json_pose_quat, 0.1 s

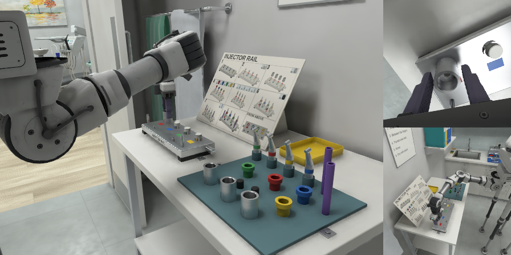R 738 379 64, 0 0 -100, -35 -94 0, 43. Base. Camera 155 -544 370, 57 76 -32, 79 -61 -5
{"arm": {"position": [0.738, 0.379, 0.064], "rotation": [0.001, -0.984, 0.176, 0.002], "gripper": 0.043}, "base": [0.000, 0.000, 0.000]}

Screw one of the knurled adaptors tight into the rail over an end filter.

{"arm": {"position": [0.739, 0.379, 0.064], "rotation": [0.001, -0.983, 0.182, 0.002], "gripper": 0.049}}
